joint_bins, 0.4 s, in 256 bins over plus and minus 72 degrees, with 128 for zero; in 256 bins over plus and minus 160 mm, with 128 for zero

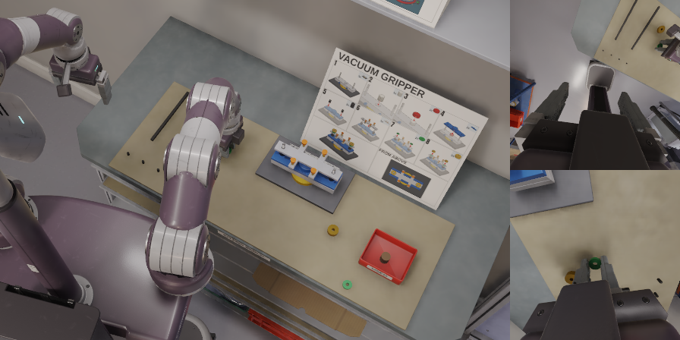R joints -4 63 31 58 0 28 109, 518 -155 43, 0 0 -100, -97 25 0, 23. L joints -8 1 28 102 0 49 7, 397 143 370, 0 0 -100, 0 -100 0, 94. Torso joints 920. Base. Camera -349 -407 1627, 46 9 -88, 25 -97 3

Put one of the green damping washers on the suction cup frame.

134 104 128 143 128 137 122 50 128 128 128 128 128 128 128 255 128 128 128 128
